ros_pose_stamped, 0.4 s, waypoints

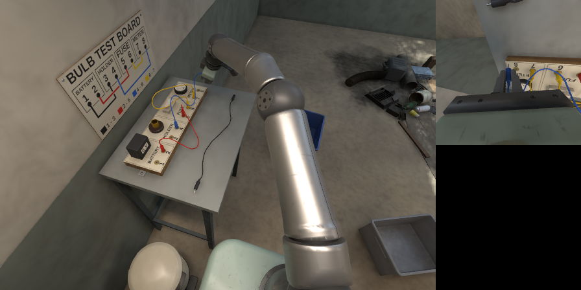R 713 447 927, 31 32 -89, -95 7 -31, 11. Camera 2 172 1504, 55 18 -81, 31 -95 0
pose: {position: {x: 0.7132, y: 0.4471, z: 0.9274}, orientation: {x: -0.681, y: 0.695, z: 0.003, w: 0.229}}
gripper: {position: 0.0111}

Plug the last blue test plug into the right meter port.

pose: {position: {x: 0.7114, y: 0.4724, z: 0.9188}, orientation: {x: -0.584, y: 0.761, z: 0.092, w: 0.268}}
gripper: {position: 0.0002}
